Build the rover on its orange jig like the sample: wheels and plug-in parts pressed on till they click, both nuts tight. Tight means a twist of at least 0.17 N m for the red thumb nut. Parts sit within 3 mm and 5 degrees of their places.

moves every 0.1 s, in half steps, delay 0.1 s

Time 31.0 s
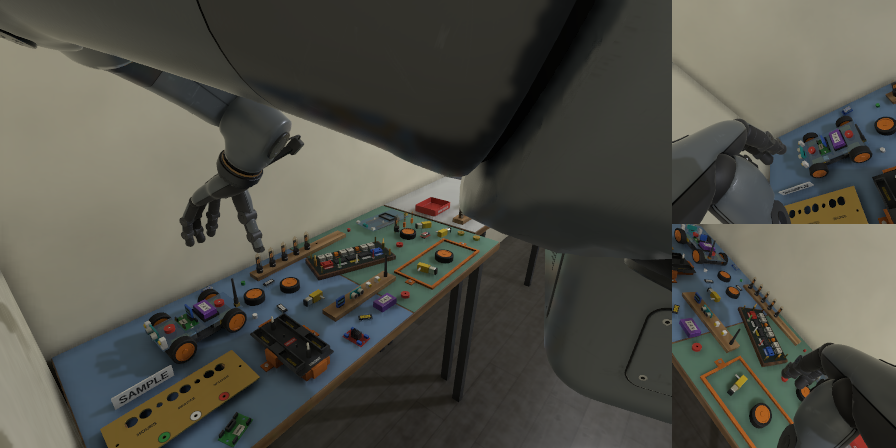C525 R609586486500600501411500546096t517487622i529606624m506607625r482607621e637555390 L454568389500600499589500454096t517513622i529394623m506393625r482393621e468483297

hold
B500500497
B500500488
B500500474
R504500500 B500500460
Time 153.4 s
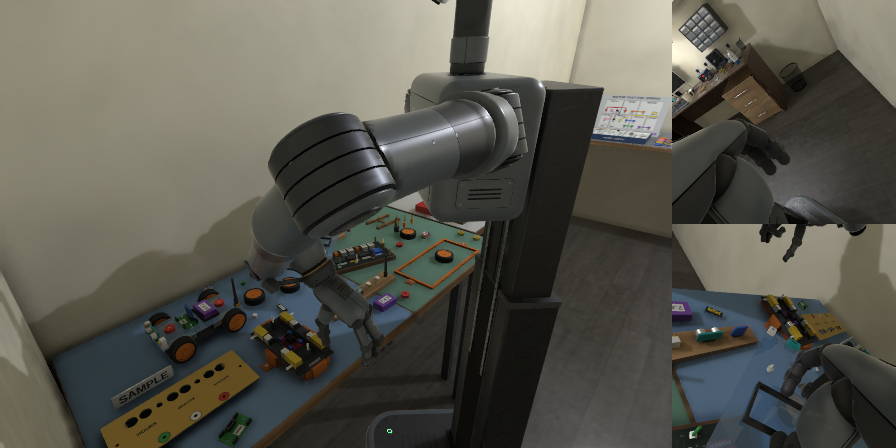C525 R483627494500600500474500403022t517520608i526572609m506545564r486543556e572581538 L503621379500600500413500549070t516496623i528410625m506410624r487459566e500523329

R477502401499464502500e416524480
R477502401499464502500e414522472
R478502399499464502500e413520465
R480504400498464499500e412518457
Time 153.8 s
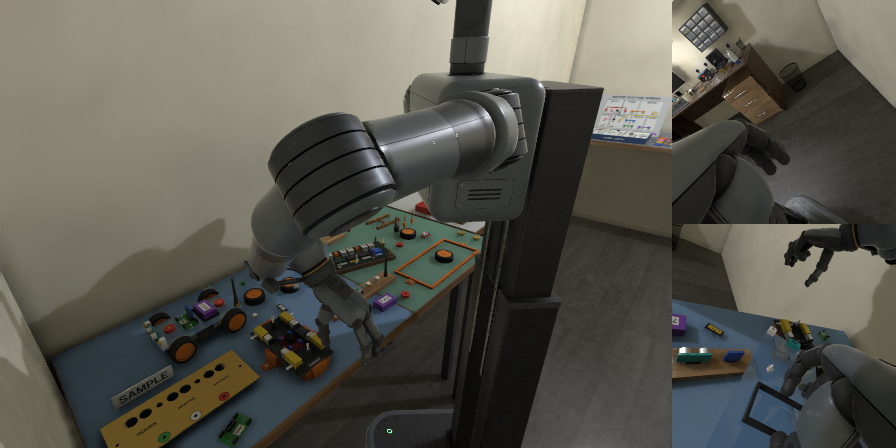C525 R478627472500600501500501400022t517520608i526572609m506545564r486543556e554586534 L503621379500600500413500549070t516496623i528410625m506410624r487459566e500523329

R480506400498464499500
R478506399499464502500
R478506399499464502500
R480506400499466502500
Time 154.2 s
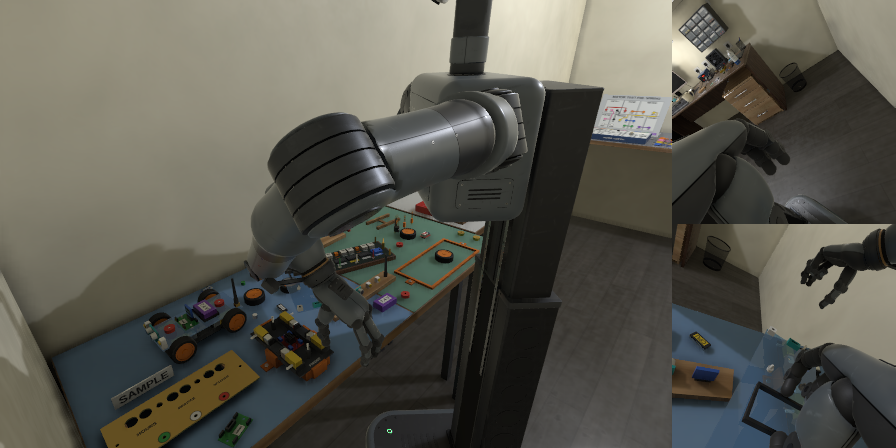C525 R473629451500600501527500404022t517520608i526572609m506545564r486543556e534589524 L503621379500600500413500549070t516496623i528410625m506410624r487459566e500523329

R480510400499466502500
R479514405498466499500
R480516407498466499500
R485520425499472502500
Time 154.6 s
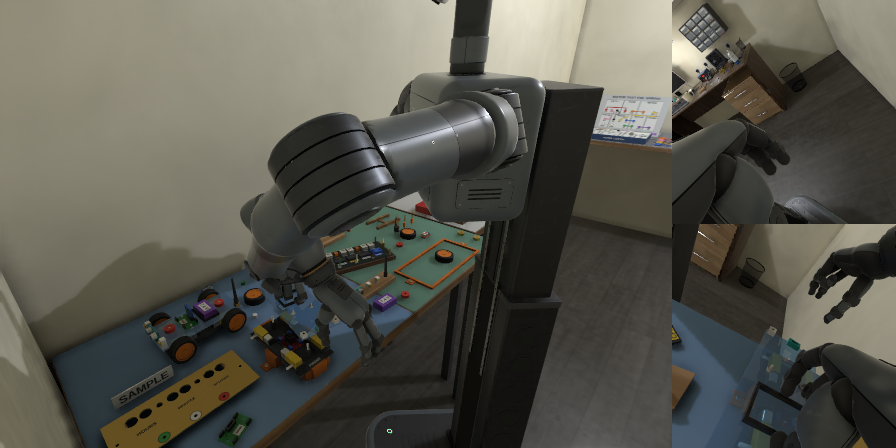C525 R468632430500600500551500414022t517520608i526572609m506545564r486543556e517587508 L503621379500600500413500549070t516496623i528410625m506410624r487459566e500523329

R490524451499482502500
R496520476499492502500
hold
hold
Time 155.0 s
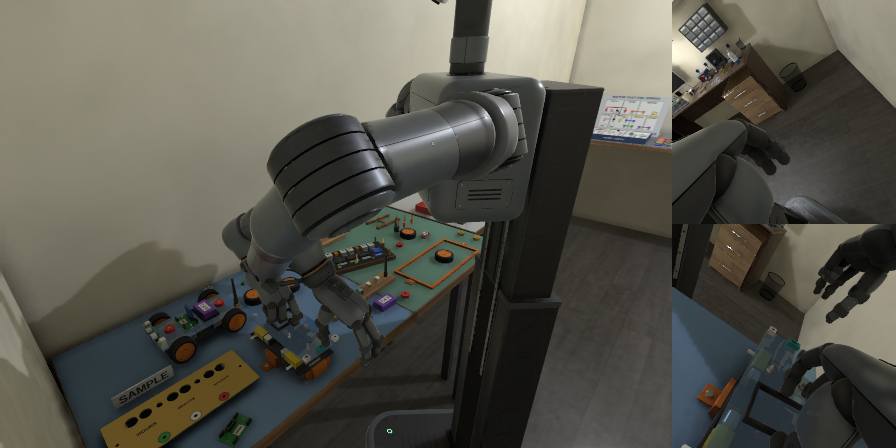C525 R465637418500600501563500423022t517520608i526572609m506545564r486543556e509584496 L502621379500600500413500549070t516496623i528410625m506410624r487459566e500523329

hold
R500500500
R497502501500502496500
R497504501501504491500
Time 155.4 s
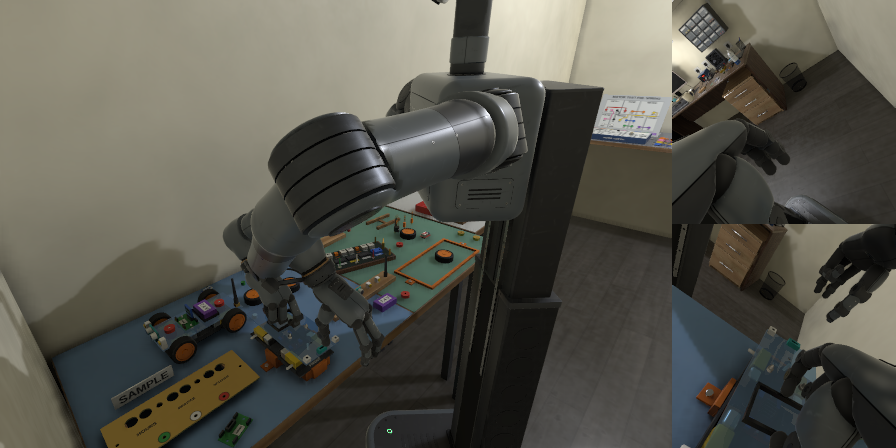C525 R465637418499600500563500422022t517520608i526572609m506545564r486543556e509584496 L503621379500600500413500549070t516496623i528410625m506410624r487459566e500523329

R496506502499504490500
R496506502499504490500
R496506502501504491500
R497506501501504491500
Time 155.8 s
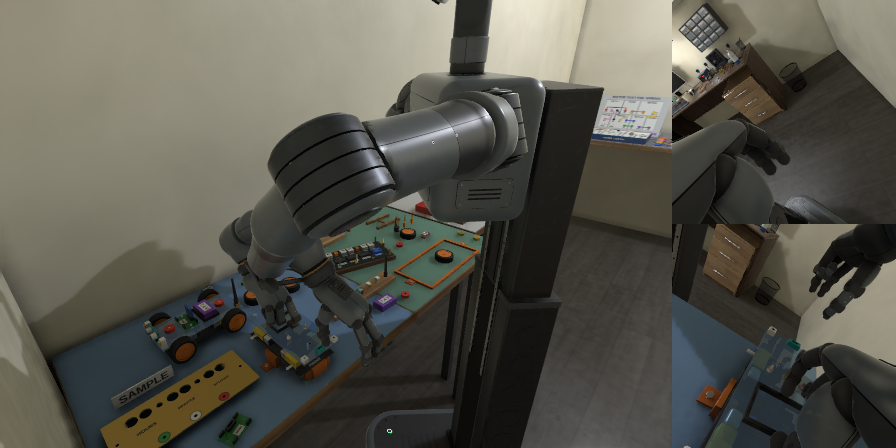C525 R465638418506600500561496421022t517520608i526572609m506545564r486543556e508584494 L503621379500600500413500549070t516496623i528410625m506410624r487459566e500523329

R499506502e488492500
R499506502e487490506
R499506502e492492505
R499508502e497498501
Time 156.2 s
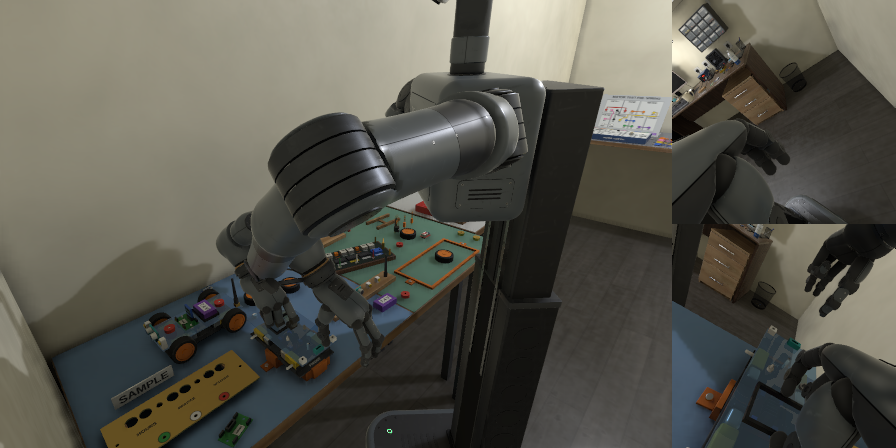C525 R465639418510599500559494420022t517520608i526572609m506545564r486543556e506582494 L503621379500600500413500549070t516496623i528410625m506410624r487459566e500523329

R499510502
R501512503501500498500
R501516503
R501520503
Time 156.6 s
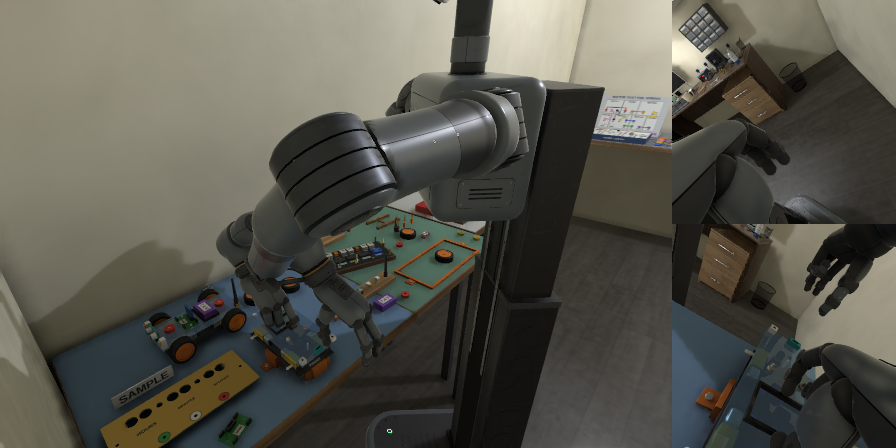C525 R464639418511599500559493420022t517520608i526572608m506545564r486543556e506581494 L503621379500600500413500549070t516496623i528410625m506410624r487459566e500523329

R501524503
R501528503
R501530503
R501532503
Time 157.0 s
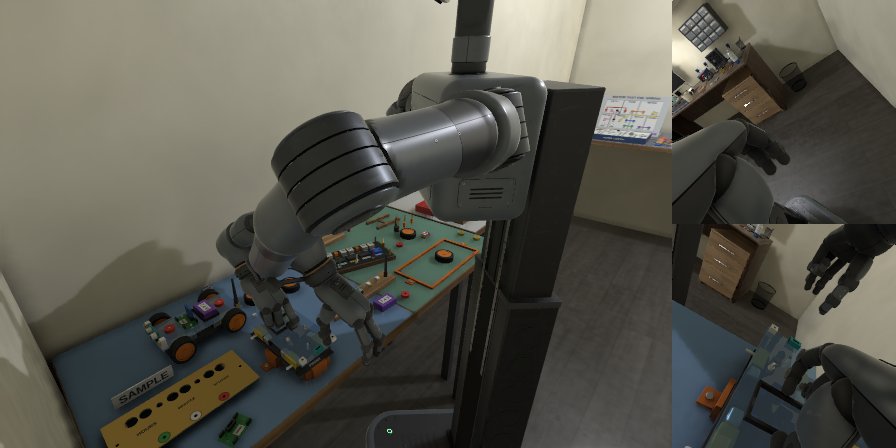C525 R464640418510599500559494420022t518520607i526572607m506545564r486543556e505581494 L503621379500600500413500549070t516496623i528410625m506410624r487459566e500523329

hold
hold
R501520503
R501508503
R501498503
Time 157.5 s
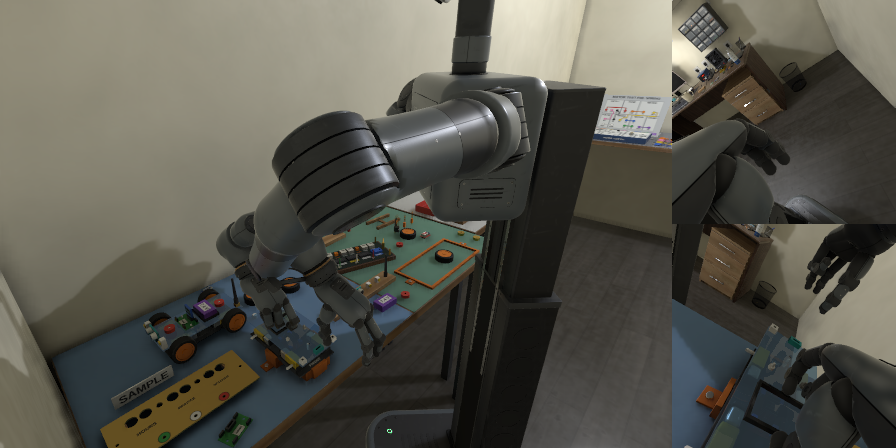C525 R464640418510599500559494420022t518520607i526572607m506545564r486543556e505581494 L503621379500600500413500549070t516496623i528410625m506410624r487459566e500523329

R501492503
R501492503t500510497
R502494501
hold
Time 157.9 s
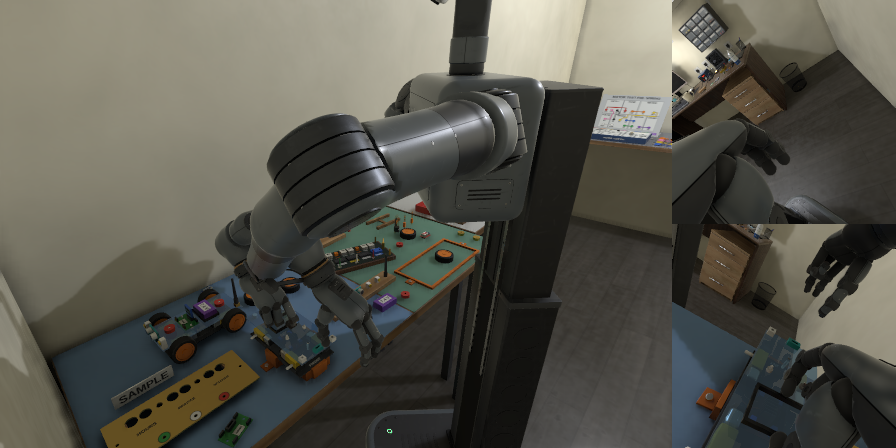C525 R464638418511599500559494420022t517520608i526571609m506545564r486543556e505582494 L502621379501600500413500549070t516496623i528410625m506410624r487459566e500523329

L500500500
R499500502
R498500503500504496500t503509498
R496500502500508493500
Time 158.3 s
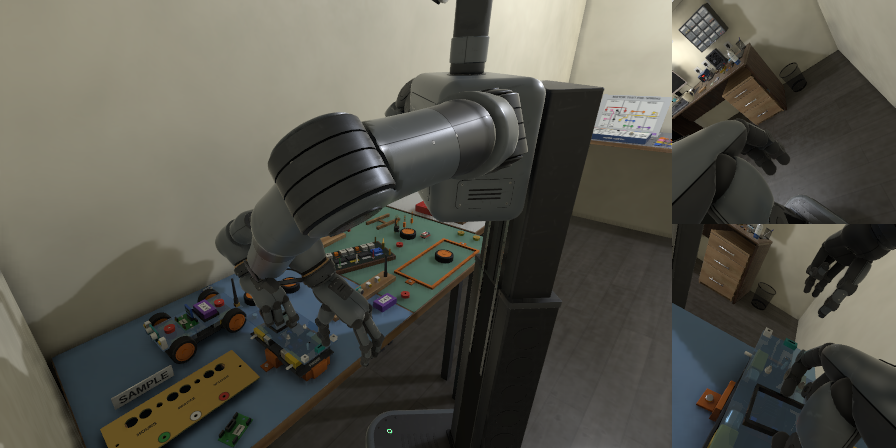C525 R464638418511599500559494420021t516520607i526572609m506545564r486543556e506581495 L503621379500600500413500549070t516496623i528410625m506410624r487459566e500523329

R497502501500506496500
R500504500
R501504498
R500504500
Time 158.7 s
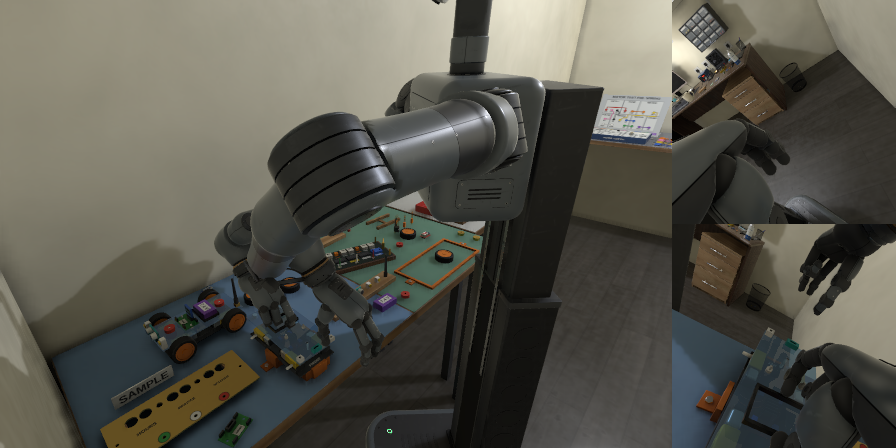C525 R464639419514599500556492417022t517520608i526572609m506545564r486543556e505581494 L503621379500600500413500549070t516496623i528410625m506410624r487459566e500523329

R500504500
R500506500
R500510500
R500512500
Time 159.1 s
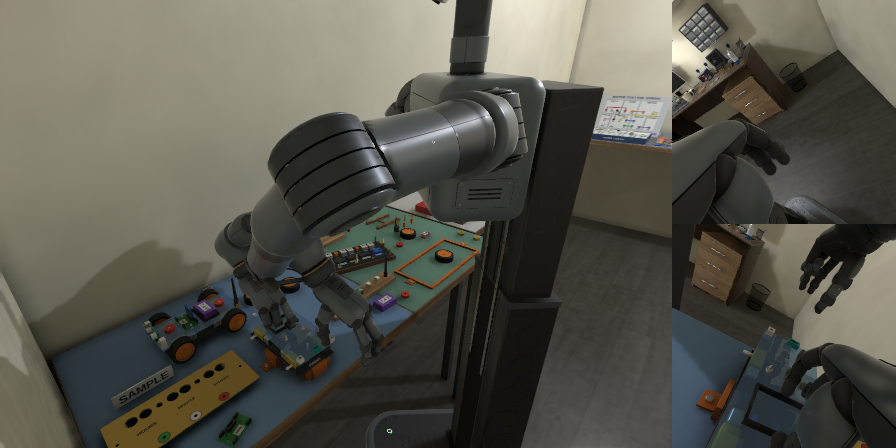C525 R464640419514599500556492417022t517520608i526572609m506545564r486543556e506581494 L503621379500600500413500549070t516496623i528410625m506410624r487459566e500523329

R502510501
R502514501
R502516501
R502518501
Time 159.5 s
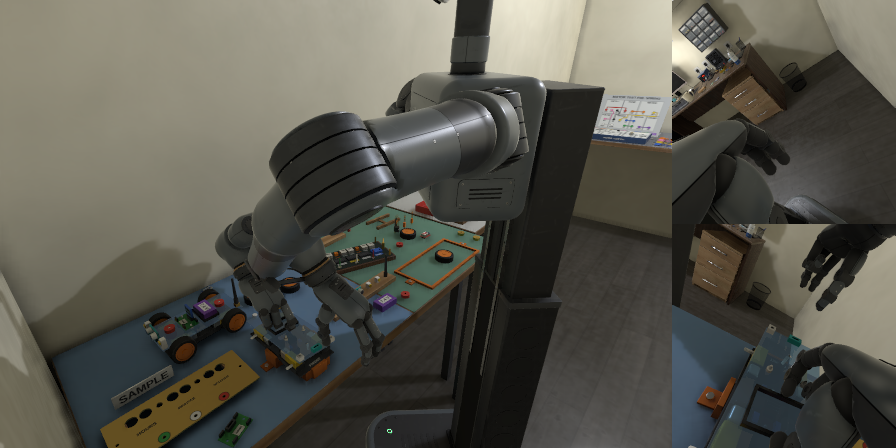C525 R464640419513599500556493417022t517520608i526571609m506545564r486543556e505581493 L503621379500600500413500549070t516496623i528410625m506410624r487459566e500523329

hold
hold
R502510501
R502502501
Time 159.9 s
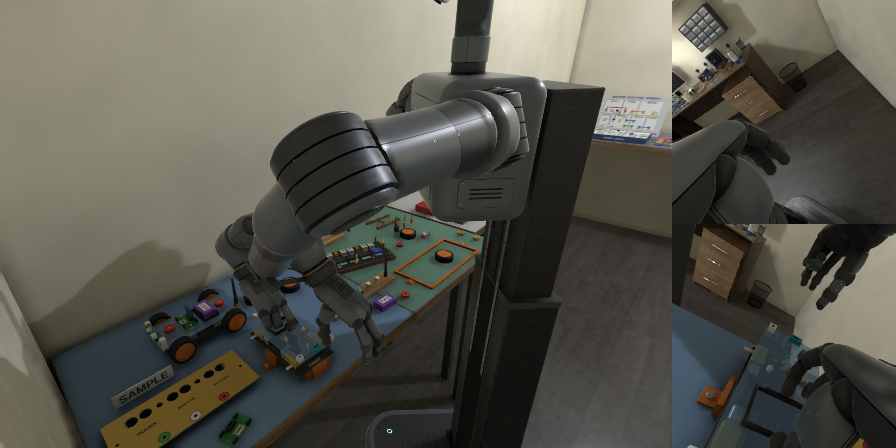C525 R464641419513599501556494417022t517520608i526571608m506545564r486543556e505581493 L503621379500600500413500549070t516496623i528410625m506410624r487459566e500523329

R502494501
R502490501
R502490501
hold
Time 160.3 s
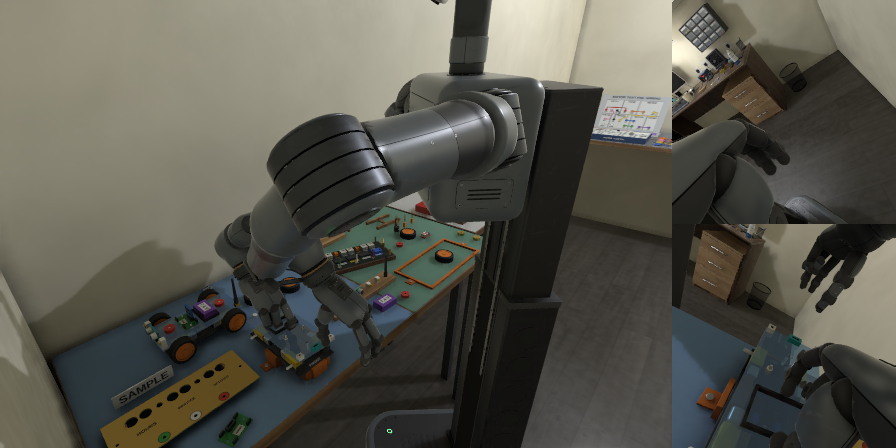C525 R464640419514599501556493417022t517520608i526571609m506545564r486543556e506582494 L502621379501600500413500549070t516496623i528410625m506410624r487459566e500523329

hold
hold
R498496499504500500500
R498494499511502502500
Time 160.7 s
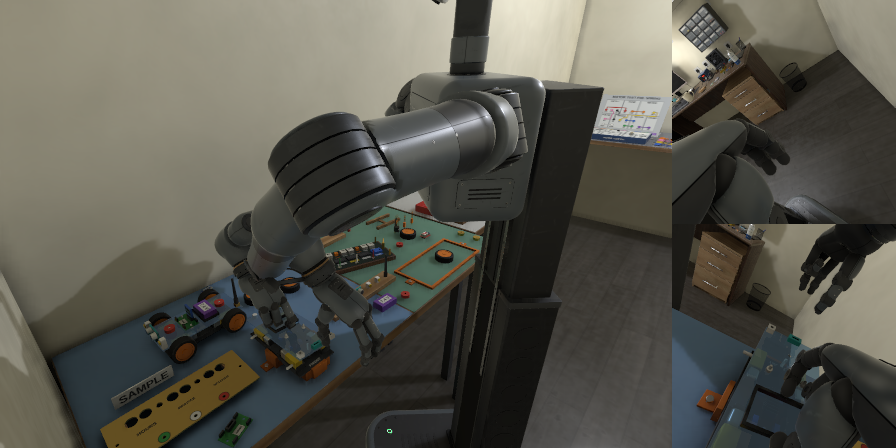C525 R464639419514599500556492417022t517520608i526571609m506545564r486543556e506582494 L503621379500600500413500549070t516496623i528410625m506410624r487459566e500523329

R501492498512502503500
R501494498512502503500
hold
R500502500
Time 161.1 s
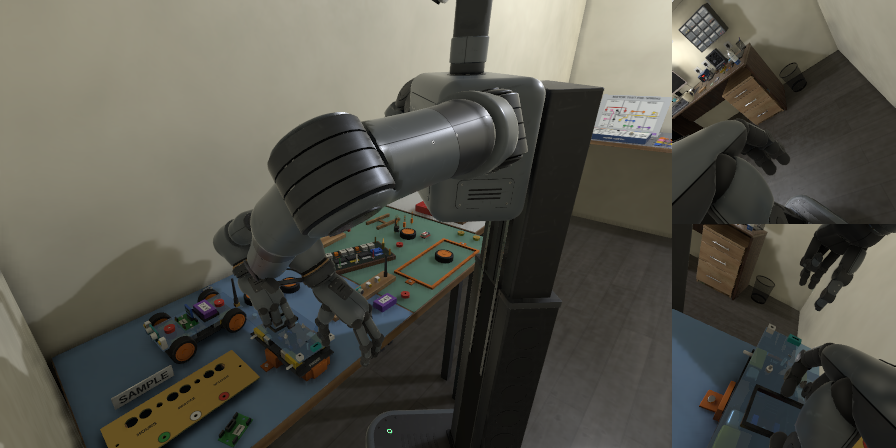C525 R464638419512599508555500416022t517520608i526571609m506545564r486543556e504580493 L503621379500600500413500549070t516496623i528410625m506410624r487459566e500523329

R500506500
R502506501
R502504501
R500504500
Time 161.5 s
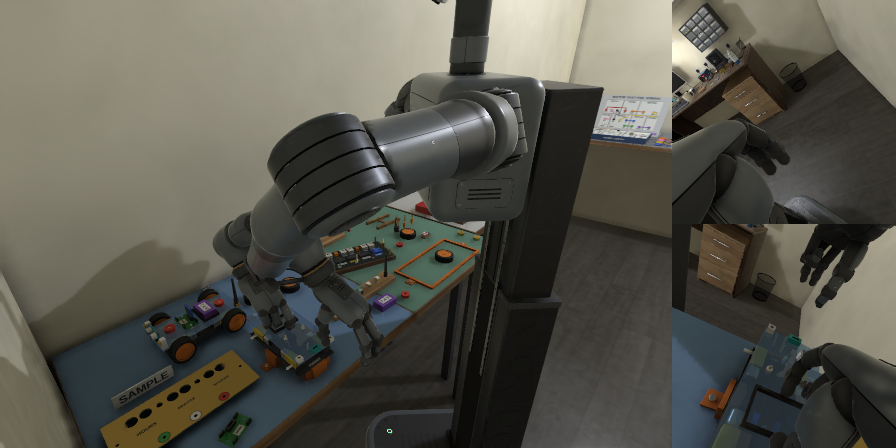C525 R464639419512599509555501416022t517520608i526571609m506545564r486543556e504580493 L502621379500600500413500549070t516496623i528410625m506410624r487459566e500523329

R500508500
R500510500502500501500
R500512500
R500512500
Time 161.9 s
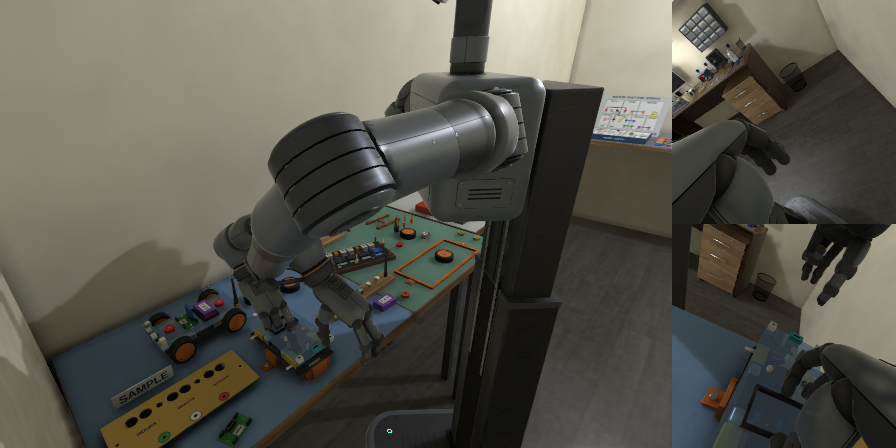C525 R464640419512599509555501416022t517520609i526571608m506545564r486543556e504581492 L503621379500600500413500549070t516496623i528410625m506410624r487459566e500523329

R500510500
R499510502
hold
hold
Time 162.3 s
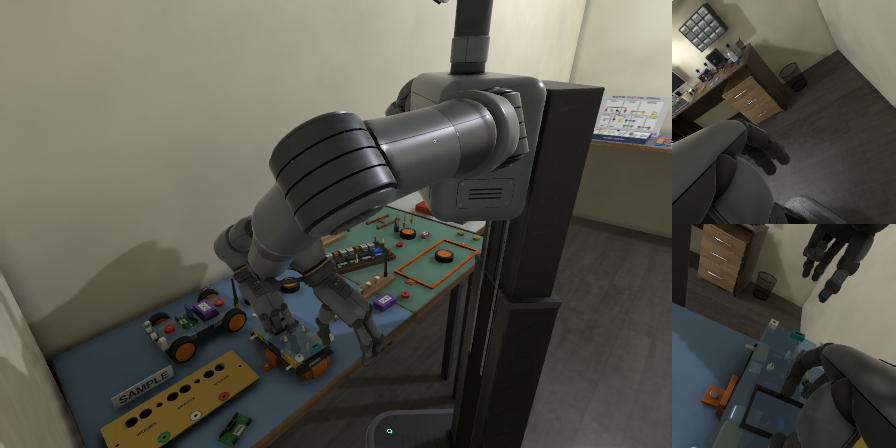C525 R464641419512599510555501416022t517519609i526571608m506545564r486543556e504580492 L503621379500600500413500549070t516496623i528410625m506410624r487459566e500523329

Rt501506498i500496499
Rt499500500i500499500
Rt500499500i500501500
Rt500498500i500502500
Rt500497500i500503500
R501508503t499496500i500503500
Rt499493502i500505502m500499504r500498504
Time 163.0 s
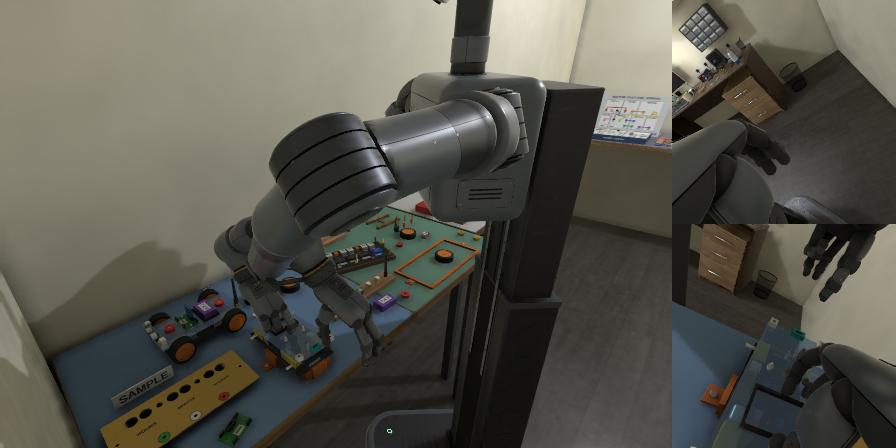C525 R464641418511599510555502416024t518518608i526573608m506545564r486543556e504581492 L503621379500600500413500549070t516496623i528410625m506410624r487459566e500523329

Rt499493503m500500506r500497506
Ri500504502m500500506r500498507
Rt500494502i500504502m500500506r500499506
R497500508t500494501i500504502m500499505r500500504
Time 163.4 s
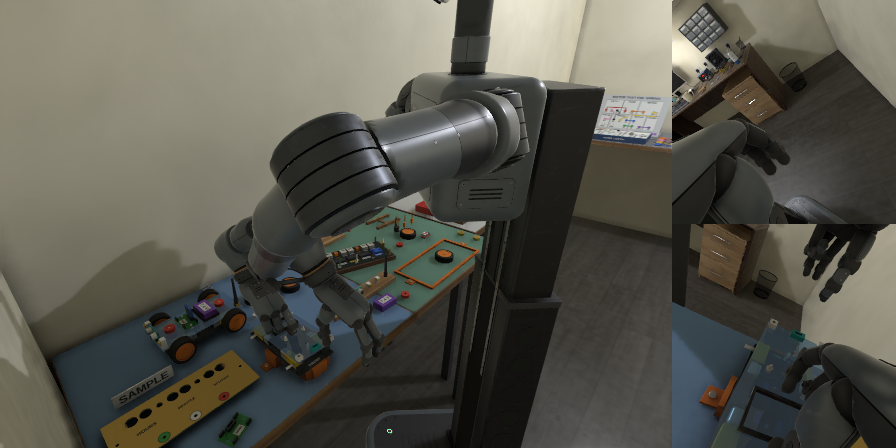C525 R464641418511599510555502416028t517515609i527576609m506545569r487540562e504581492 L503621379500600500413500549070t516496623i528410625m506410624r487459566e500523329

R497486508t500494501i500505502r500500503
R500474504i500504502m500500502
R499466502t500499500i500500501
R502472501t500503499i500498499
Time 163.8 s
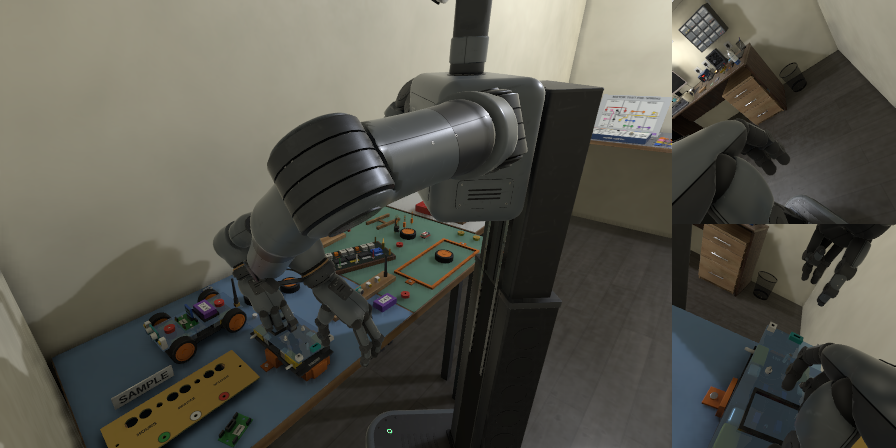C525 R464638419512599510555502416036t517510610i527581611m506544574r487540566e504580493 L502621379501600500413500549070t516496623i528410625m506410624r487459566e500523329

R501488498t500504499
R501498498
hold
hold
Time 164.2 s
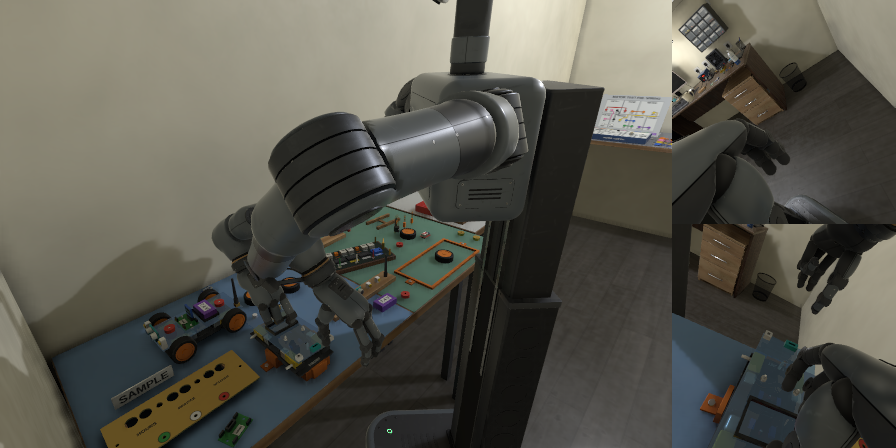C525 R464635419512599510555502416032t517513609i527579610m506544575r487540567e504580494 L503621379500600500413500549070t516496623i528410625m506410624r487459566e500523329

R509506489
R520510479
R524512473
R524512473
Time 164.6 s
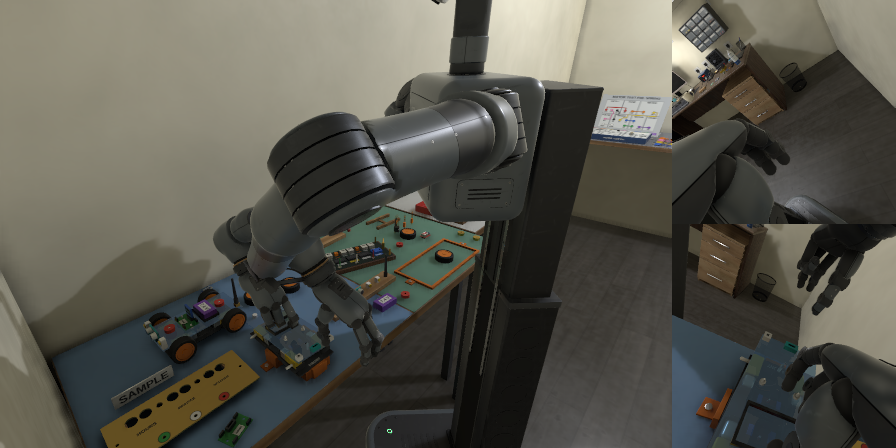C525 R466636417512599510555501416031t517514609i527579610m506544575r487540567e505581493 L502621379500600500413500549070t516496623i528410625m506410624r487459566e500523329

R518516478
R513520487
R505516496
R502510501
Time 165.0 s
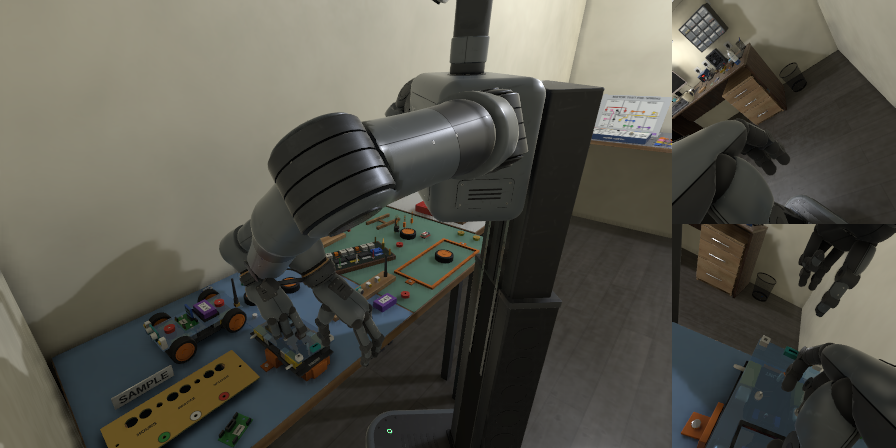C525 R470639412512599510555502416031t517514609i527579610m506544575r487540567e506582490 L503621379500600500413500549070t516496623i528410625m506410624r487459566e500523329

R501506503
R502506504
R503504507
R503504507i500501502
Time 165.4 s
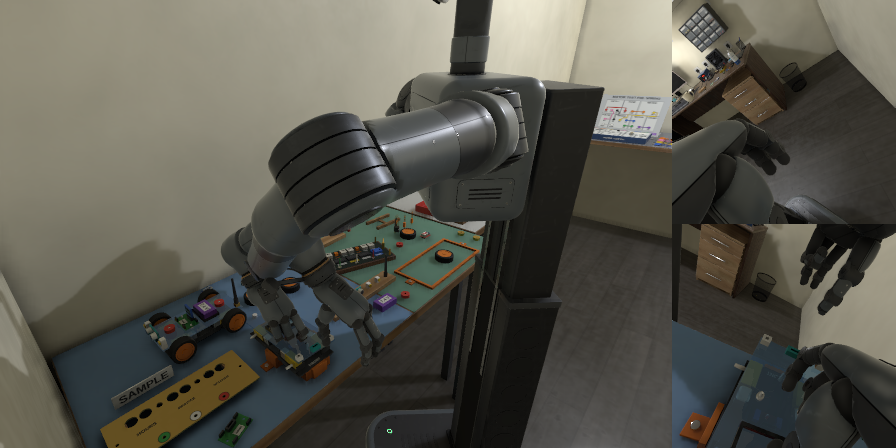C525 R470640412512599509555501416031t517514609i527578609m506544575r487540567e506582490 L503621379500600500413500549070t516496623i528410625m506410624r487459566e500523329

R503504507
R502500504
hold
Ri500500499
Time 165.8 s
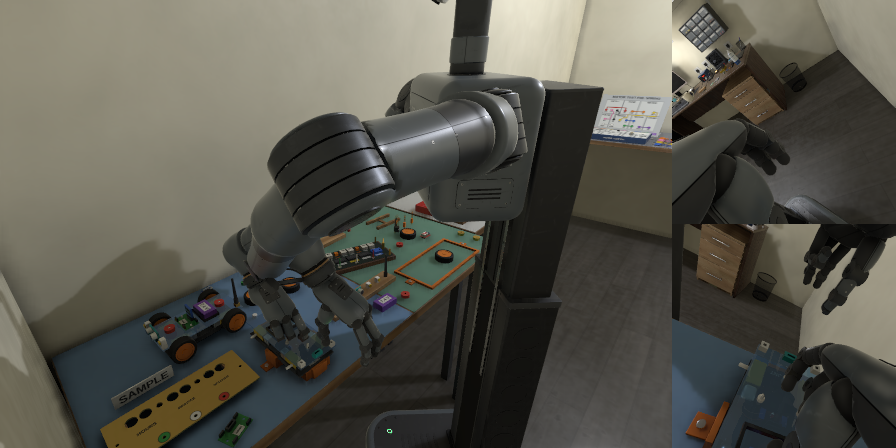C525 R471641413512599510555501416031t517514609i527579611m506544575r487540567e507583491 L503621379500600500413500549070t516496623i528410625m506410624r487459566e500523329

hold
hold
R503484514499506502500 Lt500493500i499506500m500506500
R505470534499512502500 L502500504t500487500i499511500m500511500
R505466560498518503500 L509504524500498500500t500487500i499512500m500512500
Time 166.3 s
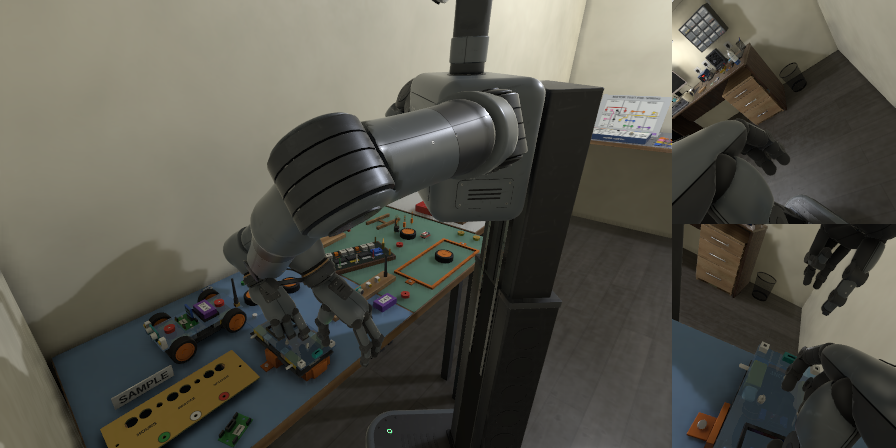C525 R471640414512599509553502416031t517514609i527579610m506544575r487540567e508583493 L502621379500600500413500549067t517495623i527412625m506411624r487459566e500523329

R506466581497524505500 L515508547500494500500t501500500i500503500m500504500
R506470596495528504500 L521514572500490500500t501487499i500506500m500506499r500500499
R506474600495530504500 L528518591500488500500t500500501i500502500m500502500r500500501
R503478601498530503500 L535518599500488500500t500497500i500504500m500504500r500500501
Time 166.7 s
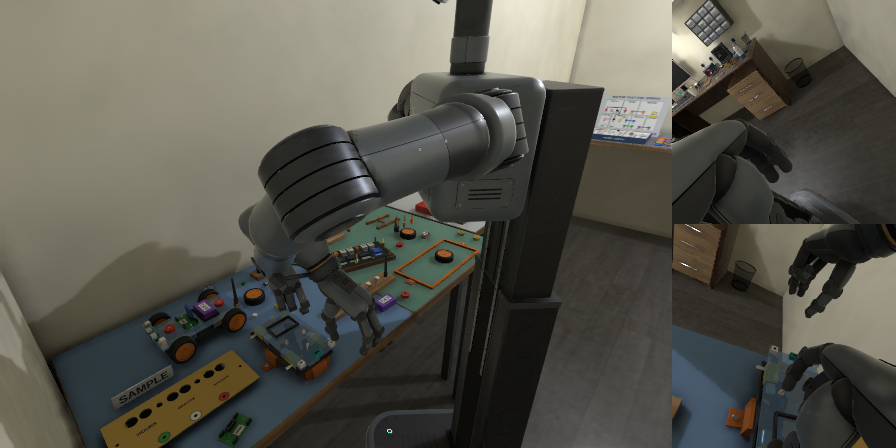C525 R472632430510599505539501408031t517514609i527579610m506544575r487540567e517586511 L505623388500600500411500545046t517484623i526422625m506422624r487459566e496527334

R502482598500528504500 L539518597500488500500t501487498i499509499m500508499r500500499
R501484597500528504500 L540520595502488501500t503467490i499517496m500516495r500500497
R500484599499526506500 L542520595502488501500t500496500i500502500m500502500r500501500
R500486599499526506500 L545520594503486499500t499514502i501493501m500494502r500500501
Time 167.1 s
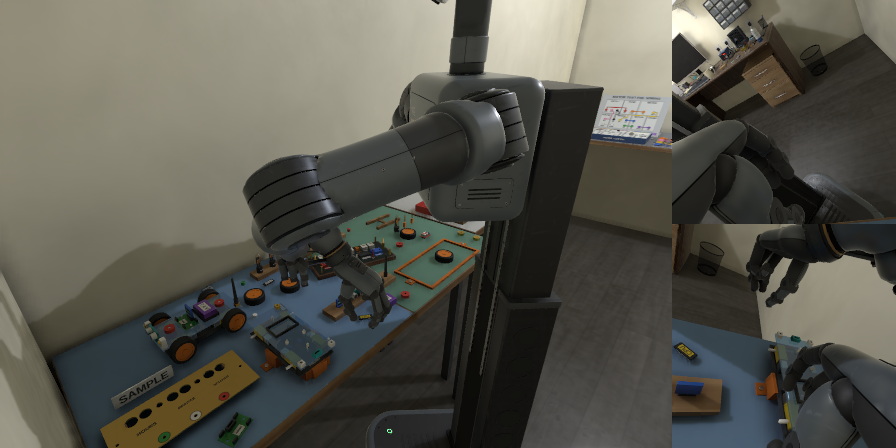C525 R473628451506600502518501402031t517514609i527579610m506544575r487540567e531585528 L513627409500600499407500537017t518467621i525433623m506432622r487459565e488537348

R500490599500526504500 L545520594503486499500t498520504m500491503r500500502
R497492595500526504500 L549520592500488500500e491540579
R497496588500522504500e558482532 L550520590500488500500e496538582
R499500570501516503500e544488520 L553522589502488501500
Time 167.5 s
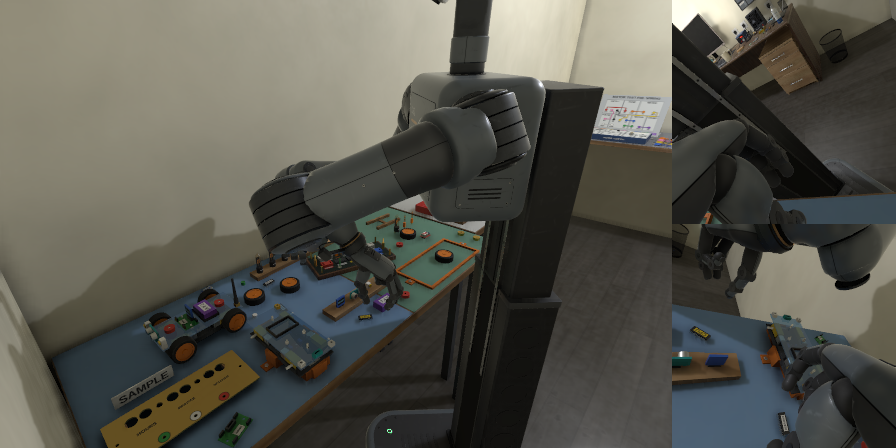C525 R473625472502600500498500400031t517514609i527579610m506544575r487540567e546580539 L523632429500600499404500528036t517479623i526427624m506426625r487460567e485547365

R500504549502512501500 L553524589503488499500
R499504525 L554526588503486499500
R499502506500502500500 L553526585502486501500
L554530580502488501500
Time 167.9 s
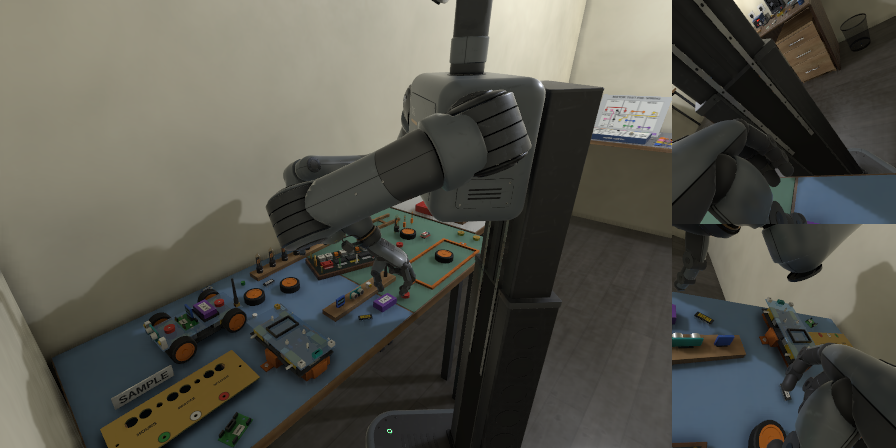C525 R472625483500600500489500401031t517514609i527579610m506544575r487540567e553578542 L534637449500600499402500518038t517480623i526426624m506426625r487460567e487556382

R501500498 L551532574502488501500
L539532555502490501500
L525528532503494499500
L510518514
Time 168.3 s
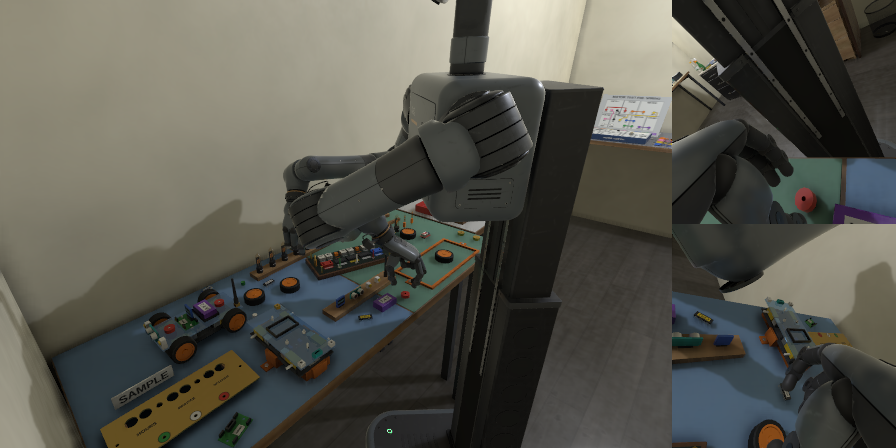C525 R472625483500600500489500401031t517514609i527579610m506544575r487540567e553578542 L545644464500600499400500510038t517480623i526426624m506426625r487460567e494563396

hold
L498500499500500500500
hold
L501502498
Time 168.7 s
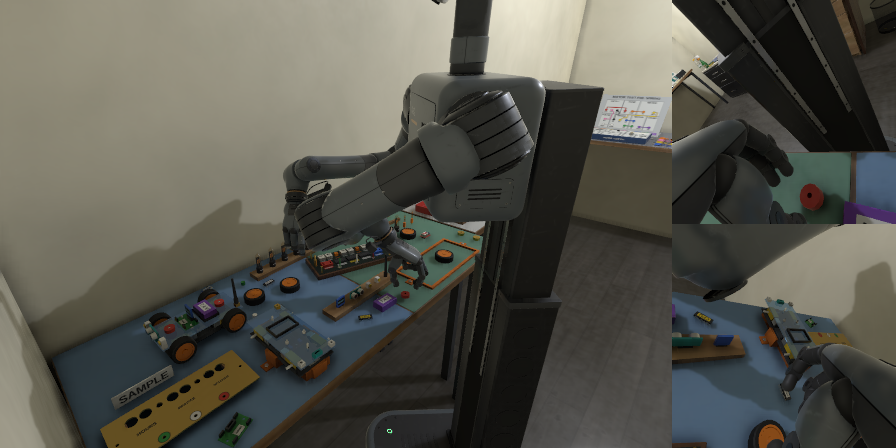C525 R472625483500600500489500401031t517514609i527579610m506544575r487540567e553578542 L546646466500600500400500509038t517480623i526426624m506426625r487460567e495565398

L497510486
R500500500 L491520476499500502500
L492526479
L496526488
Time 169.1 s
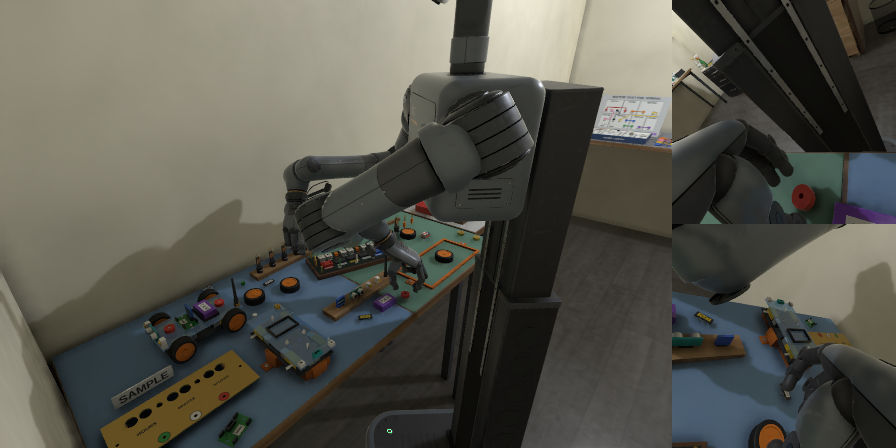C525 R472625483500600500489500401031t517514609i527579610m506544575r487540567e553578542 L545648464500600500400500509038t517480623i526426624m506426625r487460567e495566396

L499516497
L500506500
hold
hold
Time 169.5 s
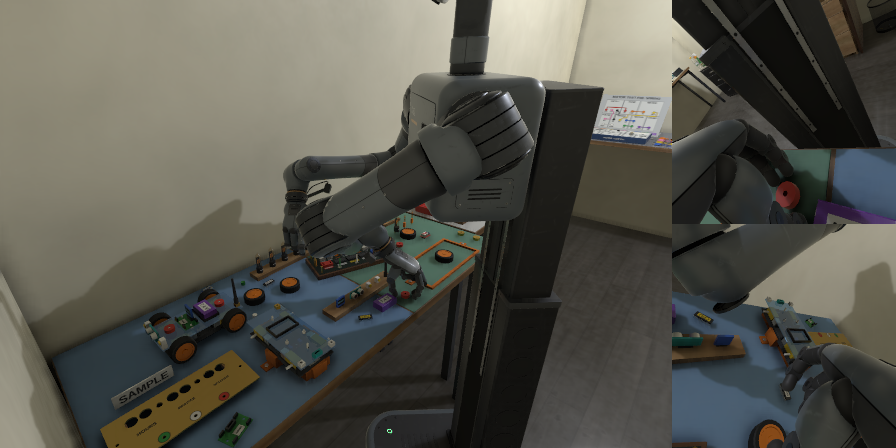C525 R472626483500600500489500401031t517514609i527579610m506544575r487540567e553578542 L545652462499600499400499509038t517480623i526426624m506426625r487460567e496567395

Lt500497500i500502500m500503500
Lt500492500i499507500m500508500
Lt500488500i499511500m500512500
Lt500489500i499511500m500511500
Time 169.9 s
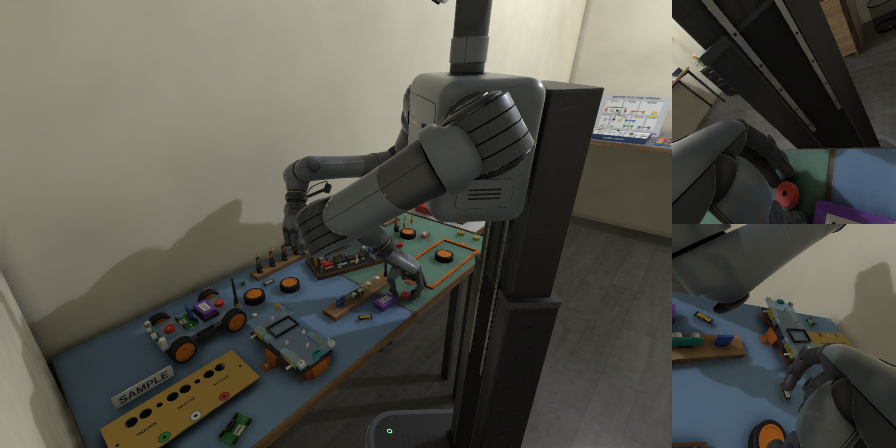C525 R472626483500600500489500401031t517514609i527579610m506544575r487540567e553578542 L545652462499600499400499509032t517477623i526429624m506429625r487460567e496567395

Lt501489498i500505499m500506498r500500499
Lt504471488i499512495m500513493r500500497
Lt507455474i498521490m500521487
Lt507455473i498523490m500523487r500500497
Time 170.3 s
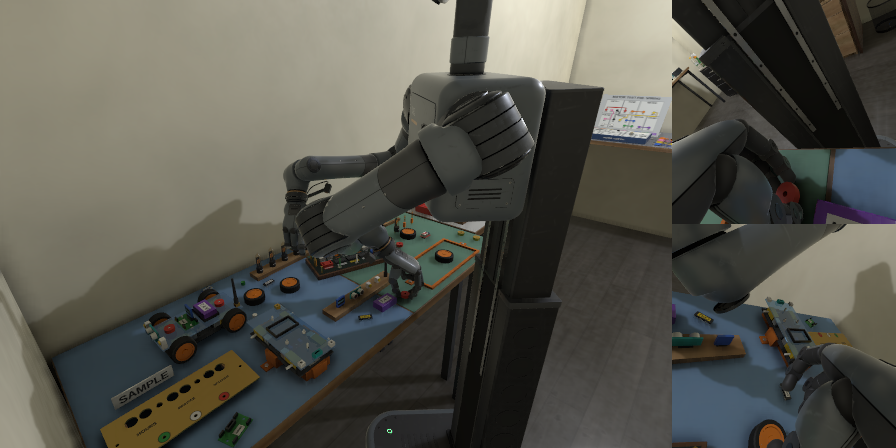C525 R472626483500600500489500401031t517514609i527579610m506544575r487540567e553578542 L545652462499600499400499509016t517469623i525436624m506436624r487460566e496567395

Li498524490r500500497
Lm500525486r500500497
Lt507459475r500500497
Lt507461477i498523490m500524487r500500497
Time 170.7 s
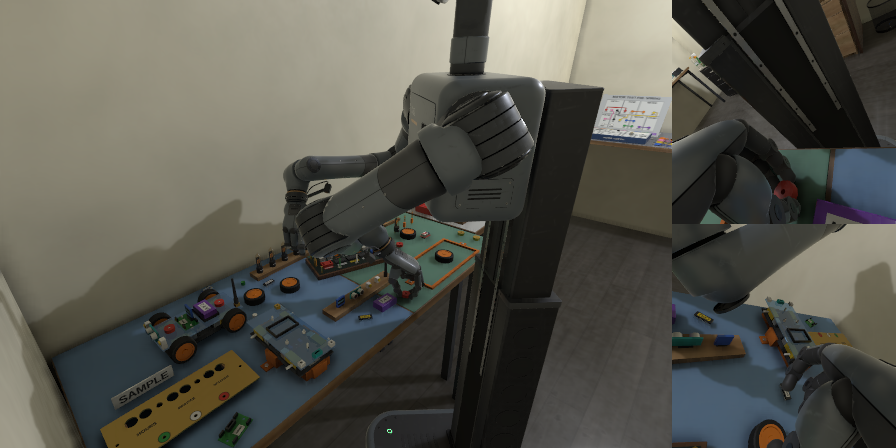C525 R472626483500600500489500401031t517514609i527579610m506544575r487540567e553578542 L545652462499600499400499509014t516466622i525436624m506435624r487460562e496567395

Lt506462478i498522491m500523488
L500496500t506463479i498521491m500522488r500499498
L497480498500498500500t506464480r500499498
L489460495500494500500i498520492
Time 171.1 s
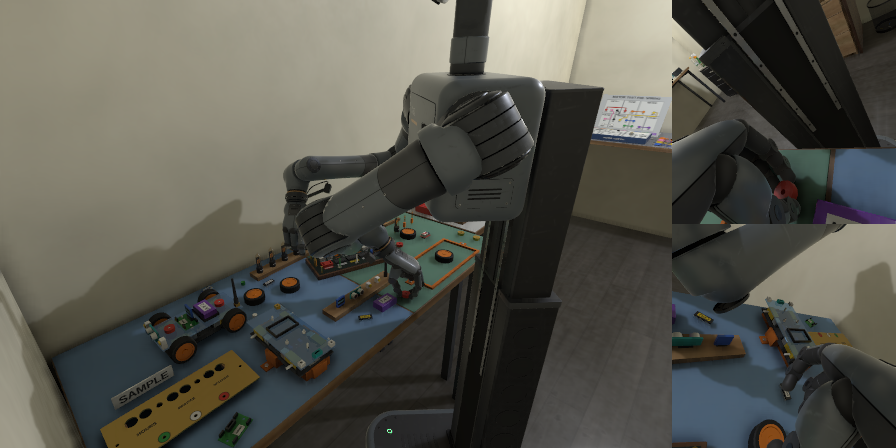C525 R472626483500600500489500401031t517514609i527579610m506544575r487540567e553578542 L545652462499600499400499509014t516467622i525436624m506435624r487459559e495567395

L466448486500484500500m500522489r500499499
L443448474500474500500
L429456467498468499500
L424466467498466499500
